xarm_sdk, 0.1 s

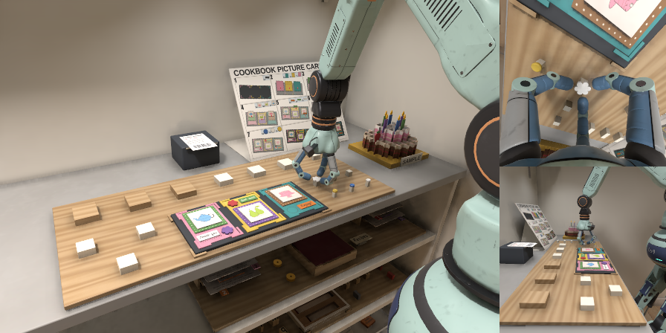R 402 -231 30, 0 0 -100, 97 -26 -1, 32, tips 0 -24 133, 21 12 133, -21 12 133. Base. Camera -33 477 460, 63 -64 -44, -71 -71 2
arm.set_servo_cartesian([402.1, -230.6, 30.5, -179.7, -0.1, 75.0])
arm.set_gripper_position(190)
arm.move_thumb(0.0, -24.0, 132.8)
arm.move_index(20.5, 12.0, 133.1)
arm.move_middle(-20.6, 12.1, 132.7)
base.move(0.0, 0.0, 0.0)

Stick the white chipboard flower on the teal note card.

arm.set_servo_cartesian([402.1, -230.6, 28.5, -179.8, 0.0, 75.0])
arm.set_gripper_position(193)
arm.move_thumb(0.0, -24.4, 132.8)
arm.move_index(19.8, 11.4, 133.1)
arm.move_middle(-20.7, 12.3, 132.6)
